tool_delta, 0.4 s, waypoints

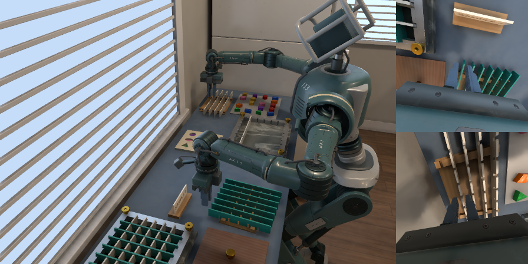R 63 736 1646, 0 100 0, 95 0 -32, 17. L 17 720 803, 0 100 0, 39 0 92, 17. Base. Camera 799, -1 51 86, 100 1 0

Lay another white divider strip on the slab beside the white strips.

R500499531500500500500 L500500500
